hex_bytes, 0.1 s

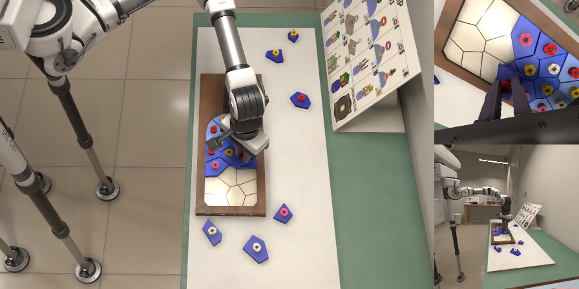R 57 1165 652, 0 100 1, -73 -1 69, 16. Base. Camera 1246, 0 86 50, 100 0 0

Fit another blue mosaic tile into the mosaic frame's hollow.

8377AF83580D7FD81FFEF800800800
